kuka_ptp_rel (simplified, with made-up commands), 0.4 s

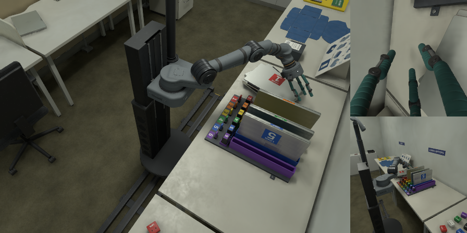R joints -20 -36 76 40 -73 67 -71, 703 439 101, 72 -15 -67, -51 -78 -37, 60. Torso joints 759. Base. Camera 583 -812 1192, -32 52 -79, 85 53 0

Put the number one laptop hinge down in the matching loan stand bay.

PTP_REL {A1 3.13, A2 -8.25, A3 -0.94, A4 5.13, A5 -1.95, A6 1.78, A7 6.49}
